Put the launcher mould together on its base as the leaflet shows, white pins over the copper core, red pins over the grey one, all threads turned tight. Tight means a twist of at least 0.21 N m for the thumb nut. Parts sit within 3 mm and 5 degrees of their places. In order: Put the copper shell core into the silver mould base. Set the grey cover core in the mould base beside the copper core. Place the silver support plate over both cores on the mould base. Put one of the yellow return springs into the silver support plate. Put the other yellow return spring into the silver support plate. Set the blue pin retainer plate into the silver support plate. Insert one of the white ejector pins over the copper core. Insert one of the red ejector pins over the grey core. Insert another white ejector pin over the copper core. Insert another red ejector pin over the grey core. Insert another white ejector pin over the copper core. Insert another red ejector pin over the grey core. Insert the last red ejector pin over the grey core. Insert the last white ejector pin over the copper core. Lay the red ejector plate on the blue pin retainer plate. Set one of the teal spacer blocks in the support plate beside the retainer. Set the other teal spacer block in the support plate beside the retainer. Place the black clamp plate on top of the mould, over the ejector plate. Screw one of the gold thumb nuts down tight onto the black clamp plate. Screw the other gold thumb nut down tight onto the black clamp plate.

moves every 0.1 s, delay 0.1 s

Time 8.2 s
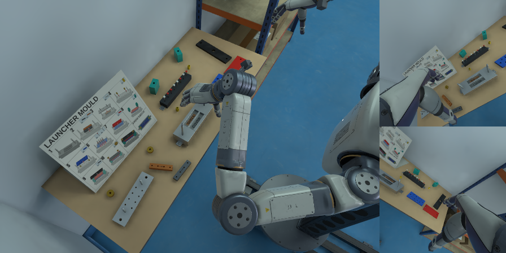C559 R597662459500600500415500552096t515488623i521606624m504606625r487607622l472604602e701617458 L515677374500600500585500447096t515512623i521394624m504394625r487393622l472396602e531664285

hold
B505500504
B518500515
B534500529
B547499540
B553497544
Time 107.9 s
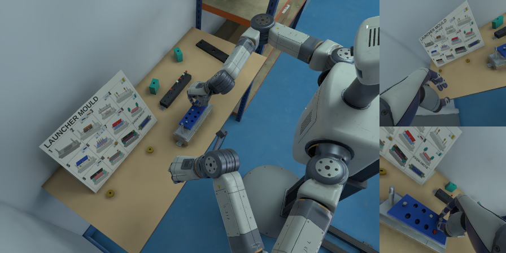C559 R509733418499600500415499552003t515533624i516558626m507544567r490542559l479541554e578678474 L500700323501600500596499472022t514472625i524435625m506434626r490460566l478461560e550672239

Rt500499500i499504500m500500502r500500502l500499502
Rm500501503l500499504
Rm500501504l500499504
Rm500500502r500500502l501499503
Rm499500502r500500502l501499502
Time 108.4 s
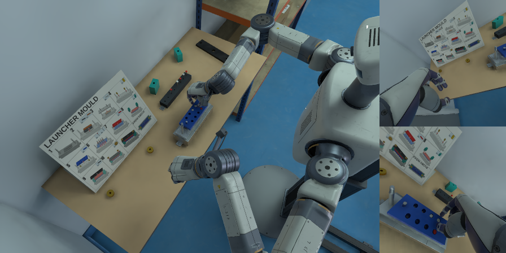C559 R509733418499600500415499552008t515531624i515563626m507545570r490542561l478540557e578678474 L500700323501600500596499472022t514472625i524435625m506434626r490460566l478461560e550672239

Rm499500502r500500502
Rt500499500r500500502l500500501
Rr500500502
Rm500499501
Rr500499501
R499498501m500499501r500499501
R497493503m500499501
R491492510m500500501r500500501
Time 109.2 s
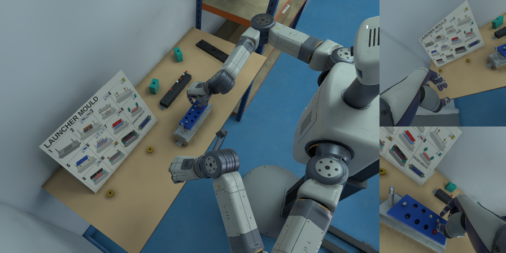C559 R509732418499600500415499552008t515530624i515563626m506544574r490540565l478539559e578678474 L500700323501600500596499472022t514472625i524435625m506434626r490460566l478461560e550672239

R481495519
R472501529
R465504536e501499501
R462506539e500498500
R461505540500500500500e497500497
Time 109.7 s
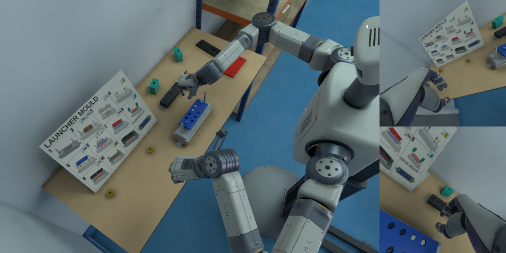C559 R495732433500600500415500552008t515530624i515563626m506544574r490541566l478539559e579677475 L500700323501600500596499472022t514472625i524435625m506434626r490460566l478461560e550672239

R463506538e494503494
R466506534e492503492
R474508526e492503492
R485510515
R494510506
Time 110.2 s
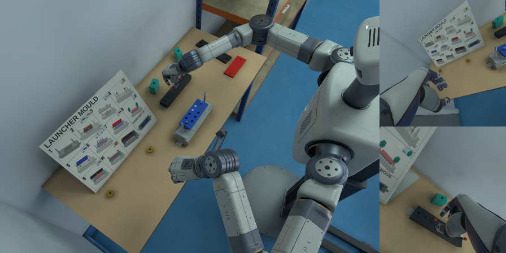C559 R480735447500600500415500552008t515530624i515563626m506544574r490541566l478539559e576678472 L500700323501600500596499472022t514472625i524435625m506434626r490460566l478461560e550672239

R499506502
hold
hold
hold
R500504500
R500508500
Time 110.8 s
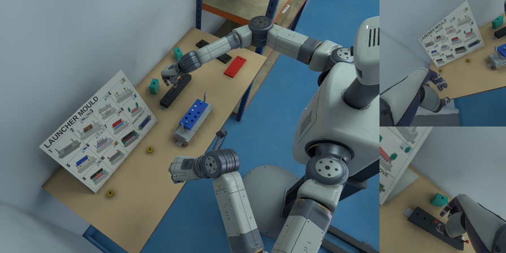C559 R480737448499600500415499552008t515530624i515563626m506544574r490541566l478539559e576679471 L500700323501600500596499472022t514472625i524435625m506434626r490460566l478461560e550672239

R500513499
R500514499
R500513500
R500509500
R500504500499501500500
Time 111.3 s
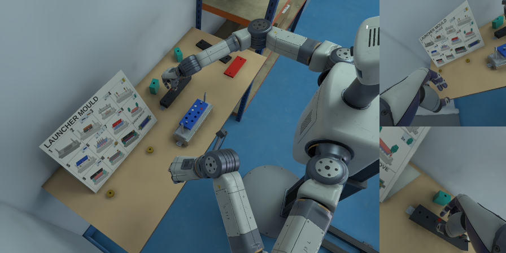C559 R480743448500600500415500552008t515530624i515563626m506544574r490541566l478539559e576682471 L500700322501600500596499472022t514472625i524435625m506434626r490460566l478461560e550672239

R500501500
R500500500500500500500
Rt500505500i501494500
hold
Rt500505500i501493500
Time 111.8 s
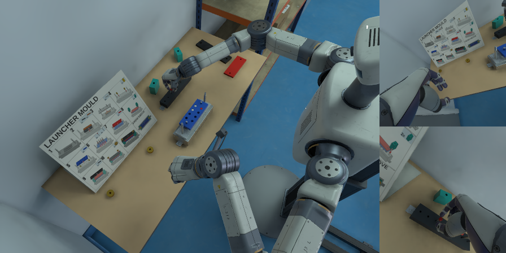C559 R480744448500600500415500552003t515534624i516559626m506544574r490541566l478539559e576683470 L500700323501600500596499472022t514472625i524435625m506434626r490460566l478461560e550672239

Rt500504500i501493500
Rt500501500i500497499
Rt500505498i501494497m500500499r500500499l501500499
Rt501506498i501493497m500500497r500500497l501500497
Rt501511497i502492497
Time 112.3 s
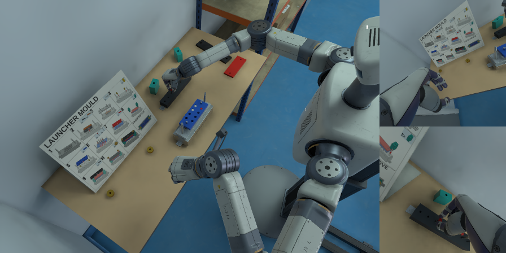C559 R480744448500600500415500552000t515534625i516555626m506544574r490541565l479539559e576683470 L500700323501600500596499472022t514472625i524435625m506434626r490460566l478461560e550672239

Ri501492498m500500497r500500497
Rt500509498i501491498m500500497r500500497l500500498
Ri501490497m500500497
hold
R500496500m500500497r500501498l500501498
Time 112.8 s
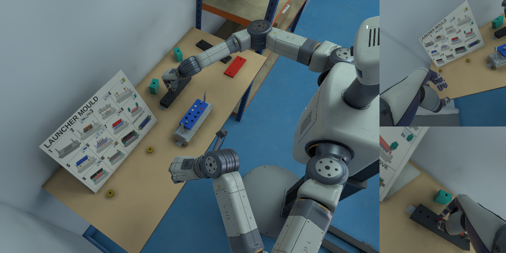C559 R480744448500600500415500552000t515536625i516556626m506544568r490540561l479539555e576683470 L500700323501600500596499472022t514472625i524435625m506434626r490460566l478461560e550672239

R500490500
R500482500
R500476500
R504475496e501485504
R511479488
